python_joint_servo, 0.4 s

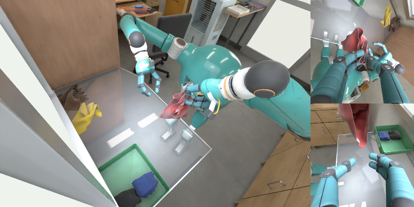R joints 120 88 -67 122 125 -52 70, 453 -74 1073, 18 72 -67, 98 -19 6, 31, tips 0 -24 146, 12 23 147, -12 23 147. L joints 142 72 -72 82 -40 94 -9, 472 109 1206, -6 -56 -83, 42 -77 49, 0, tips 0 7 146, 12 -3 147, -12 -3 148. Torso joints 378. Base. Camera 814 227 1574, -50 -38 -78, -71 69 12
right.servo_j([2.101, 1.534, -1.171, 2.122, 2.179, -0.901, 1.221])
right.gripper.move(0.031)
right.move_thumb(0.000, -0.024, 0.146)
right.move_index(0.012, 0.023, 0.147)
right.move_middle(-0.012, 0.023, 0.147)
left.servo_j([2.481, 1.250, -1.261, 1.432, -0.702, 1.635, -0.165])
left.gripper.move(0.000)
left.move_thumb(0.000, 0.007, 0.146)
left.move_index(0.012, -0.003, 0.147)
left.move_middle(-0.012, -0.003, 0.148)
torso.move(0.378)
base.move(0.000, 0.000, 0.000)

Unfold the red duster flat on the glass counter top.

right.gripper.move(0.030)
right.move_thumb(0.000, -0.024, 0.145)
left.servo_j([2.460, 1.241, -1.218, 1.464, -0.767, 1.655, -0.378])
left.move_thumb(0.000, -0.018, 0.132)
left.move_index(0.012, 0.016, 0.137)
left.move_middle(-0.012, 0.019, 0.136)
